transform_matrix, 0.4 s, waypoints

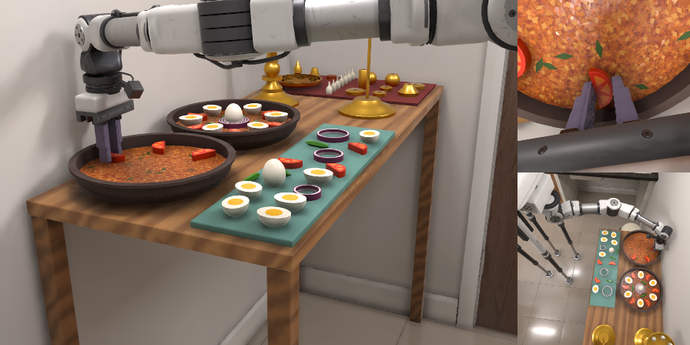R 922 63 45, 0 0 -100, -15 99 0, 22. Base. Camera 75 839 411, 52 -78 -35, -84 -54 -2
matrix: -0.989 -0.147 -0.004 0.922 -0.147 0.989 0.003 0.063 0.004 0.003 -1.000 0.045; gripper: 0.022
base: 0.000 0.000 0.000

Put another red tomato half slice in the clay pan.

matrix: -0.990 -0.139 -0.004 0.918 -0.139 0.990 0.003 0.060 0.003 0.004 -1.000 0.070; gripper: 0.031
